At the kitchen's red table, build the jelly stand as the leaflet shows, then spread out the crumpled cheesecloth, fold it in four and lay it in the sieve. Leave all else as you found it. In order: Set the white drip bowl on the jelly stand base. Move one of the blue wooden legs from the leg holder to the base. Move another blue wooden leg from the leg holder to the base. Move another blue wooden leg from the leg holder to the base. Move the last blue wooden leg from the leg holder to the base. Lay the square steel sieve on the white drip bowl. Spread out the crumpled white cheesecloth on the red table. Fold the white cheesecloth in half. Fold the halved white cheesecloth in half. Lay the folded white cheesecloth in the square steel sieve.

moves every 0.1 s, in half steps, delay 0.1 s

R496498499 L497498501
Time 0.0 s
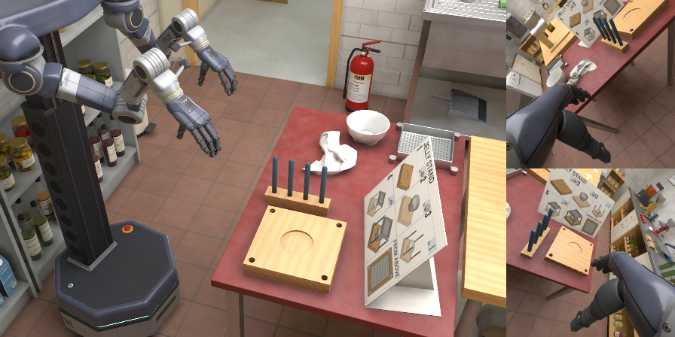C540 R459725543500600500587500451096t515488623i521606624m504606625r487607622l472604602e403730594 L463752655500600500413500549096t515512623i521394624m504394625r487393622l472396602e407754713

hold
Ri501500500r500489501l500498501
R498500499i502500500m501500500r500458494l502476507
Ri502500500m502500500r502437467l506446496
Rm502500500r503449447l507439468
Rr502477457l505461455
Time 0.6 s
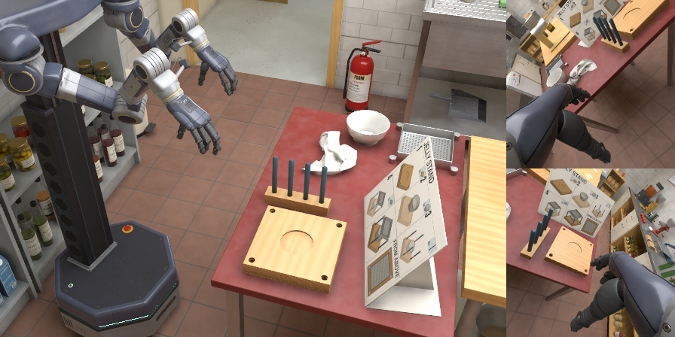C540 R459725543500600500587500451096t515488623i523605624m505606625r488550603l476563606e403730594 L463752655500600500413500549096t515512623i521394624m504394625r487393622l472396602e407754713

Rl501489465
Rr500500496l500500486
Rr500500498l501500497
R496492499r500500498l501500498 L497494498
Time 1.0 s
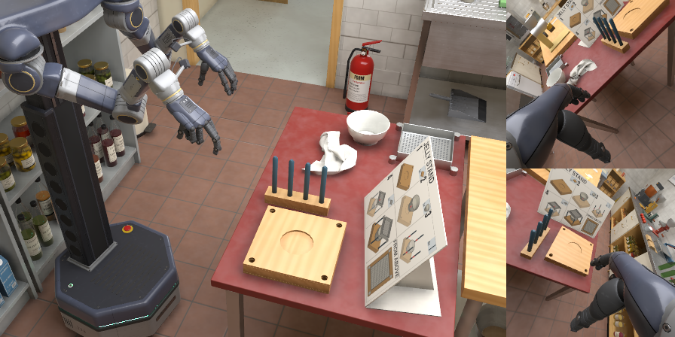C540 R459725543500600500587500451096t515488623i523606624m506606625r490540570l478538563e403730594 L463752655500600500413500549096t515512623i521394624m504394625r487393622l472396602e407754713

R496478499r500500498e501480498 L497480498e504480501
R497462498r500500498l500500498e501464498 L497462498e503464499
R496454499r500500498e501454498 L496452499e504456501
R496454499l500500499e503456499 L496454499e506456502
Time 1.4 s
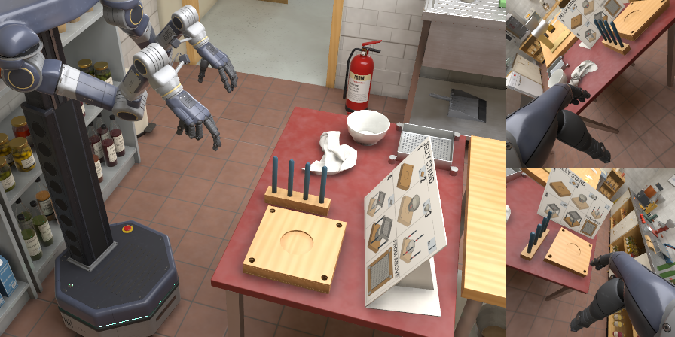C540 R459719543500600500587500451096t515488623i523606624m506606625r490539568l479538561e404723594 L463746655500600500413500549096t515512623i521394624m504394625r487393622l472396602e408747714

R497462501l500501499e500462500 L497462501e498460499
R498478499r500501499e494474501 L498476499e489474495
Le493490495
hold
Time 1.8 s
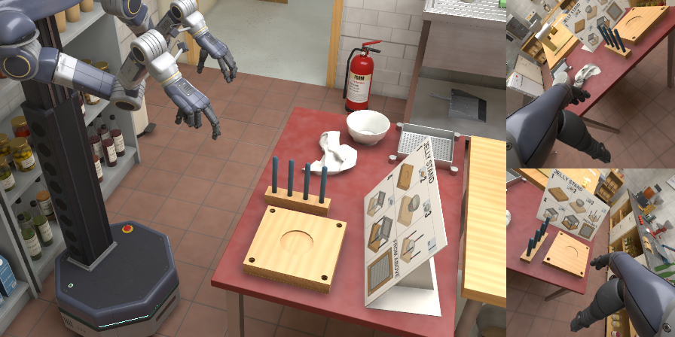C540 R459713543500600500587500451096t515488623i523606624m506606625r490540567l479539560e403718594 L463739655500600500413500549096t515512623i521394624m504394625r487393622l472396602e407741713

hold
L497498501
hold
B502501500
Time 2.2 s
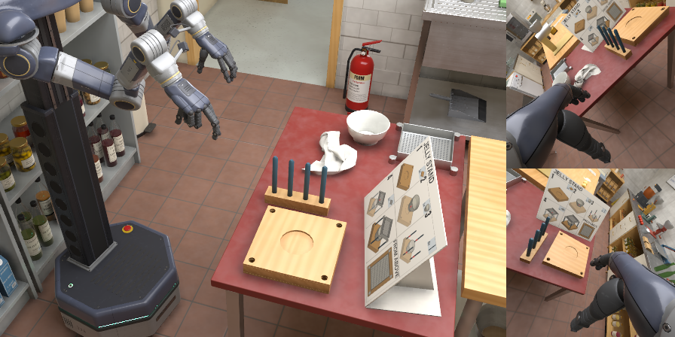C540 R459713543500600500587500451096t515488623i523606624m506606625r490540566l479539560e403718594 L463739655500600500413500549096t515512623i521394624m504394625r487393622l472396602e407742713

B507504500
B515509500
B522515500
B530519500
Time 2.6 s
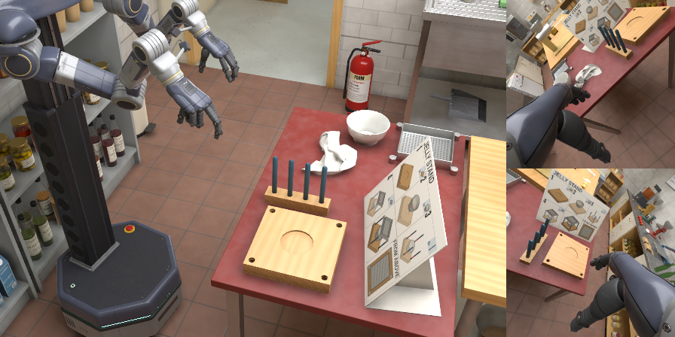C540 R463712543500600500587500451096t515488623i523606624m506606625r490540566l479539560e410718595 L467739655500600500413500549096t515512623i521394624m504394625r487393622l472396602e414742713

B536523500
B542526501
B547530501
B551532500
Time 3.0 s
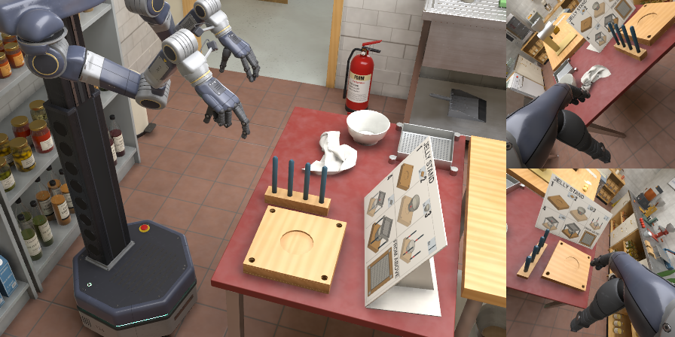C540 R481713544500600500587500451096t515488623i523606624m506606625r490540566l479539560e425718595 L485739656500600500413500549096t515512623i521394624m504394625r487393622l472396602e429742714

R497498501 B553534500
B555535500
B557535500
B557535500
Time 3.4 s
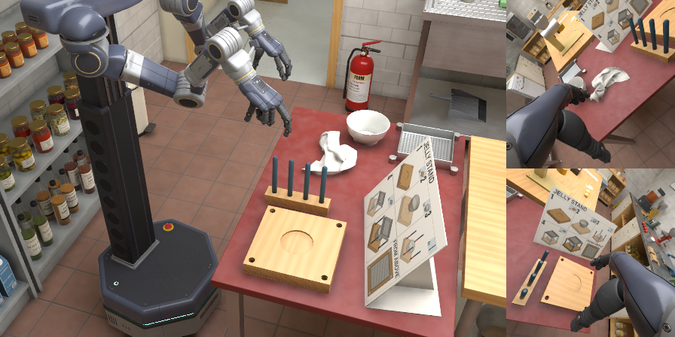C540 R512713546500600500587500451096t515488623i523606624m506606625r490540566l479539560e460718597 L516739658500600500413500549096t515512623i521394624m504394625r487393622l472396602e464742716

B555534501
B552533501
B548531500
B544528500
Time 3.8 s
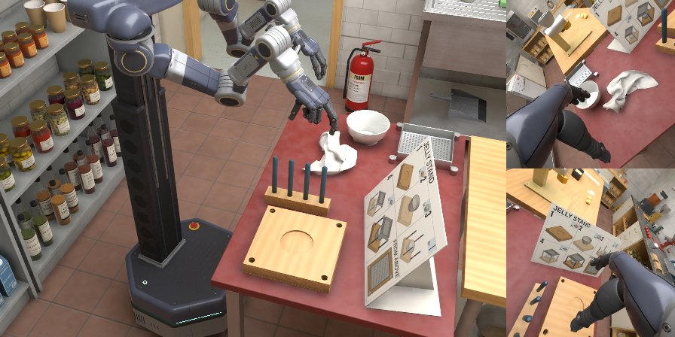C540 R541713548500600500587500452096t515488623i523606624m506606625r490540566l479539560e488718599 L545739660500600500413500548096t515512623i521394624m504394625r487393622l472396602e491742718

B539524500
B533520500
B526516500
B518512500
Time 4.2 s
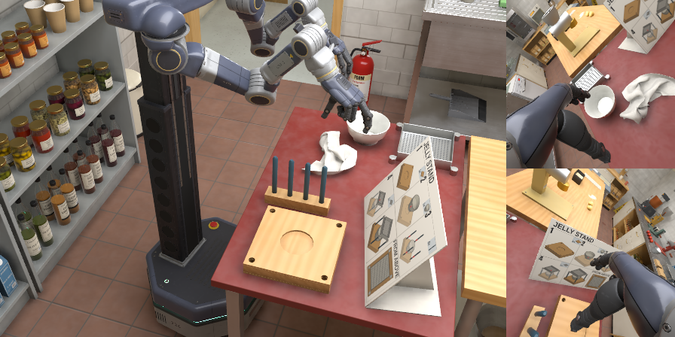C540 R558713549499600500587500452096t515488623i523606624m506606625r490540566l479539560e502718600 L562740661500600500413500548096t515512623i521394624m504394625r487393622l472396602e505742718

B510507500
hold
hold
hold
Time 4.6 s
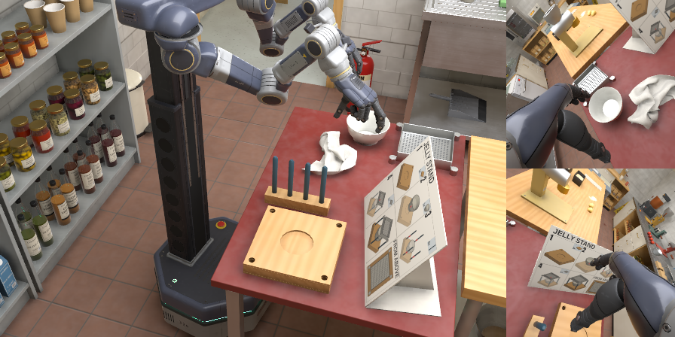C540 R564713550500600500587500452096t515488623i523606624m506606625r490540566l479539560e508718600 L568739661500600500413500548096t515512623i521394624m504394625r487393622l472396602e511742719

hold
hold
hold
hold
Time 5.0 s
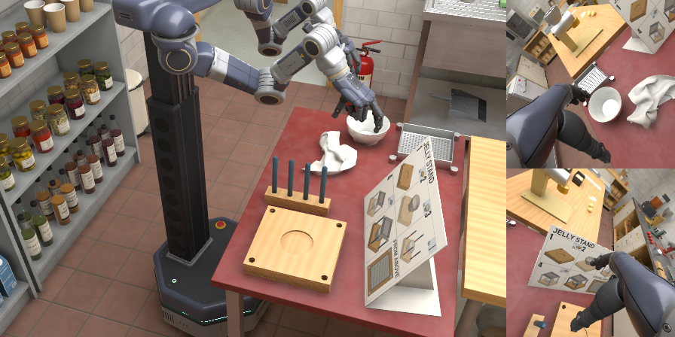C540 R564713549500600500587500452096t515488623i523606624m506606625r490540566l479539560e508718600 L568739661500600500412500548096t515512623i521394624m504394625r487393622l472396602e512742719

hold
hold
hold
hold
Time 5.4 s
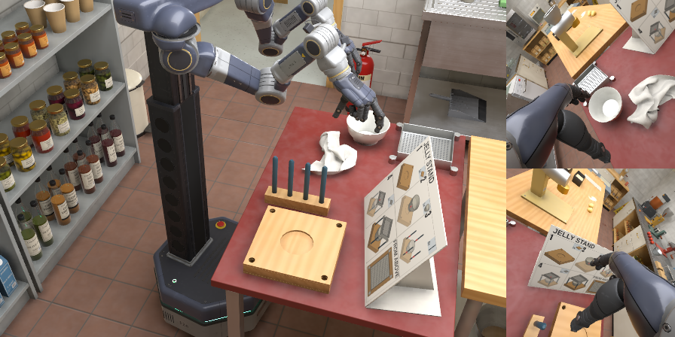C540 R564713549500600500587500452096t515488623i523606624m506606625r490540566l479539560e508718600 L568739661500600500413500548096t515512623i521394624m504394625r487393622l472396602e512742719

R499496497
R500490490499500497500
R500482483498500492500e503502478
R500474476498500489500e504506466
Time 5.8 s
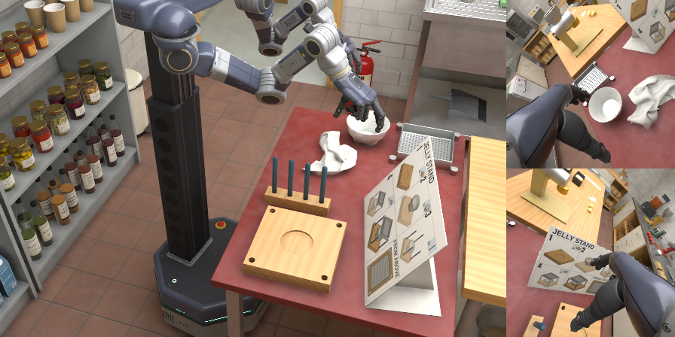C540 R564711548501600500587499452096t515488623i523606624m506606625r490540566l479539560e509717598 L568739661500600500413500548096t515512623i521394624m504394625r487393622l472396602e512742719

R500468471496502488500e504504459
R501462467496500485500e503502453
R500458461494500484500e501502445
R498454457492500483500e498504436
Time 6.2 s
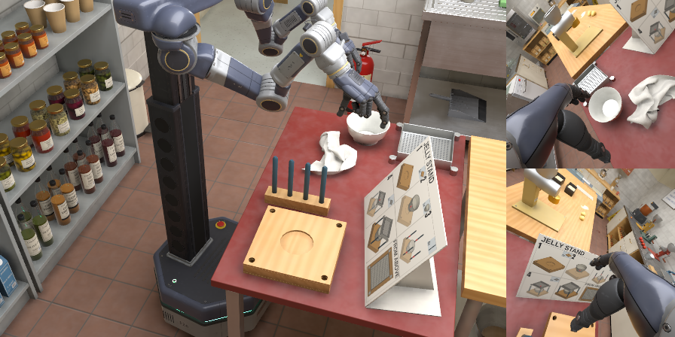C540 R566704541511599496587488452096t515488623i523606624m506606625r490540566l479539560e510718588 L568739661500600500413500548096t515512623i521394624m504394625r487393622l472396602e511742719

R493450457491498482500e494504428
R489452456490496483500e490504423
R486454457490494486500e484504417
R484460460489492488500e476502411
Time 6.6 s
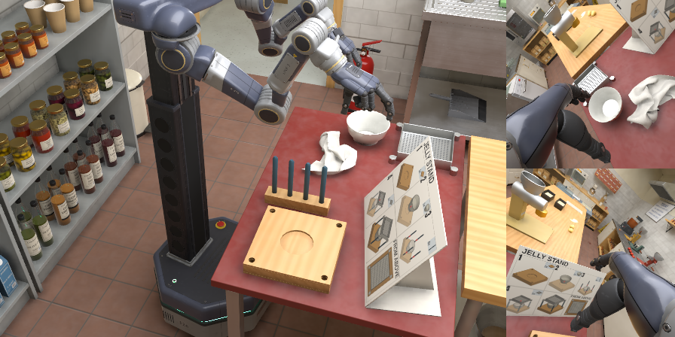C540 R565694532523597489585474455096t515488623i523606624m506606625r490540566l479539560e507719571 L568739661500600500412500548096t515512623i521394624m504394625r487393622l472396602e512742719

R480466462490492490500e466504411
R477476467490492493500e457504410
R471486471492490497500e449502412
R469496471492490502500e442502415
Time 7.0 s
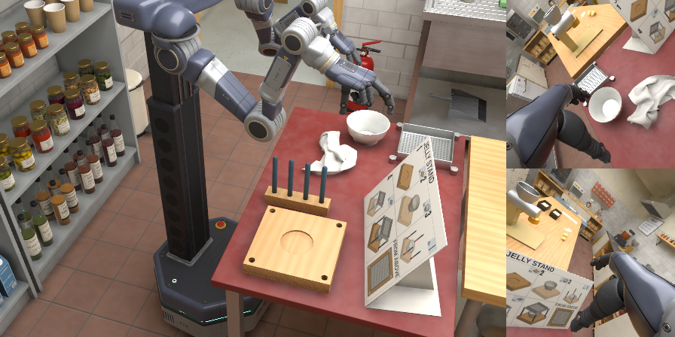C540 R562687524530594483586466462096t515488623i523606624m506606625r490540566l479539560e498719551 L568739661500600500413500548096t515512623i521394624m504394625r487393622l472396602e511742719

R469502471489490502500e434500419
R468512473489490505500e428500424
R465522476493490507500e423498433
R463532477496490509500e418498439
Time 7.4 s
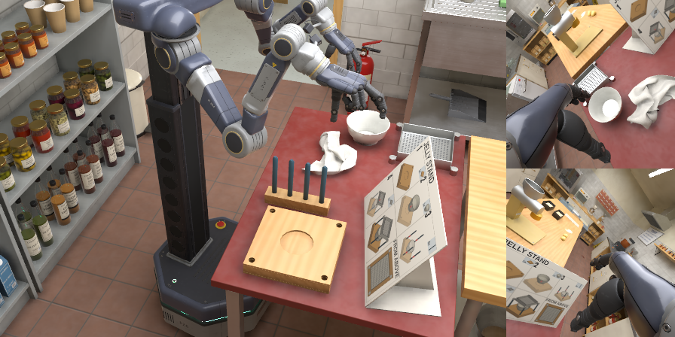C540 R555689517528593478590467472096t515488623i523606624m506606625r490540566l479539560e483719534 L568739661500600500413500548096t515512623i521394624m504394625r487393622l472396602e512742719

R457542481498492513500e415496447
R455550484501492516500e414496456
R455556488507492514500e416496464
R452558492511494515500e420494472
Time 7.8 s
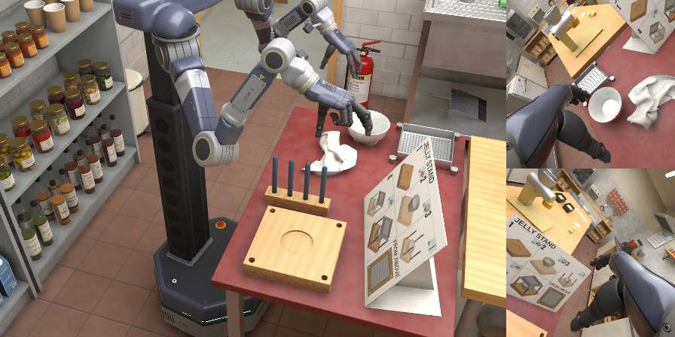C540 R546699513519596479595476478096t515488623i523606624m506606625r490540566l479539560e464718524 L568739661500600500413500548096t515512623i521394624m504394625r487393622l472396602e512742719

R451558493511496515500e424494480
R451556498513498513500e429496488
R451552501515500513500e436496490
R456546501515500513500e444494493
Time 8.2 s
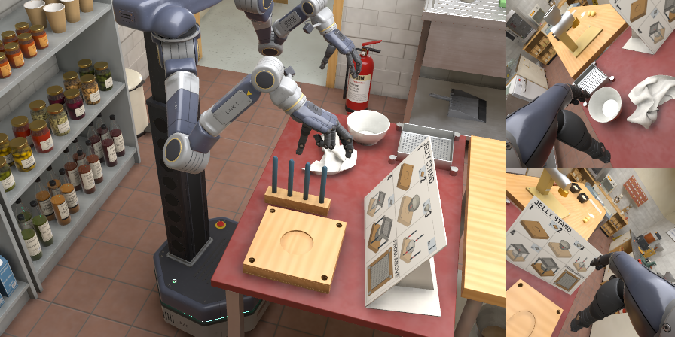C540 R535712512509599488597488478096t515488623i523606624m506606625r490540566l479539560e448718521 L568739661500600500413500548096t515512623i521394624m504394625r487393622l472396602e512742719

R462540503512500511500e453494497
R466532504512500508500e461496500
R472526505510500507500e468498500
R481518504507500505500e478498500
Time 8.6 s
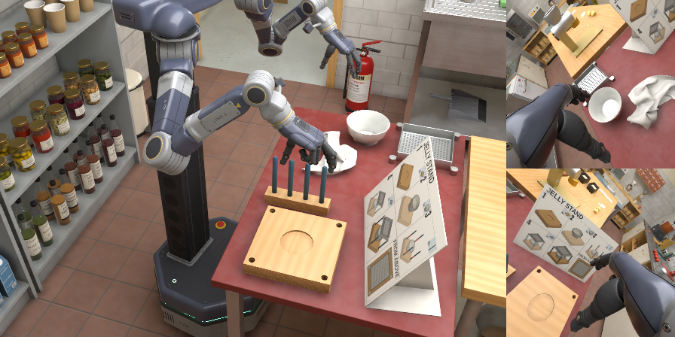C540 R527721513502600498597498478096t515488623i523606624m506606625r490540566l479539560e438717521 L568739661500600500413500548096t515512623i521394624m504394625r487393622l472396602e512742719

R489510502503500502500e488498499
R494502501
hold
hold
